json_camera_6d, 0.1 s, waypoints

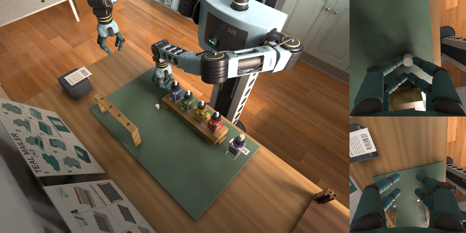R -278 -308 977, 0 56 83, 84 -44 31, 30, tips 18 -23 131, 19 23 131, -19 23 131, -19 -23 131. L -59 -167 1121, 0 57 82, 87 -41 28, 15, tips 19 15 130, 19 -16 131, -19 -6 127, -19 7 127. Base. Camera 1659, 1 -56 -83
{"right": {"position": [-0.278, -0.308, 0.977], "rotation": [-0.539, -0.697, 0.473, 0.842, -0.444, 0.306], "gripper": 0.030, "thumb": [0.018, -0.023, 0.131], "index": [0.019, 0.023, 0.131], "middle": [-0.019, 0.023, 0.131], "ring": [-0.019, -0.023, 0.131]}, "left": {"position": [-0.059, -0.167, 1.121], "rotation": [-0.499, -0.714, 0.491, 0.867, -0.411, 0.283], "gripper": 0.015, "thumb": [0.019, 0.015, 0.130], "index": [0.019, -0.016, 0.131], "middle": [-0.019, -0.006, 0.127], "ring": [-0.019, 0.007, 0.127]}, "base": [0.000, 0.000, 0.000]}

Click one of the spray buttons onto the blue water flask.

{"right": {"position": [-0.277, -0.308, 0.977], "rotation": [-0.539, -0.694, 0.477, 0.842, -0.441, 0.310], "gripper": 0.031, "thumb": [0.018, -0.023, 0.131], "index": [0.019, 0.024, 0.131], "middle": [-0.019, 0.023, 0.131], "ring": [-0.019, -0.023, 0.131]}, "left": {"position": [-0.059, -0.169, 1.118], "rotation": [-0.496, -0.717, 0.489, 0.868, -0.410, 0.280], "gripper": 0.000, "thumb": [0.019, 0.009, 0.128], "index": [0.019, -0.004, 0.126], "middle": [-0.019, -0.005, 0.126], "ring": [-0.019, 0.005, 0.126]}, "base": [0.001, 0.000, 0.000]}
